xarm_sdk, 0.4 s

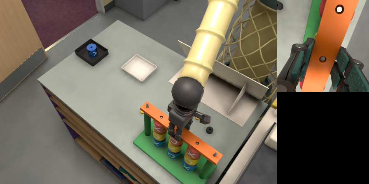R 1006 -142 250, 0 0 -100, 98 -18 0, 40. Camera 1402 -37 1045, -48 -32 -82, -52 85 -3
arm.set_servo_cartesian([1005.9, -141.7, 250.3, 179.9, 0.0, 79.8])
arm.set_gripper_position(306)

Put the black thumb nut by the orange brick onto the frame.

arm.set_servo_cartesian([1005.9, -141.4, 249.4, 179.9, 0.0, 79.8])
arm.set_gripper_position(408)
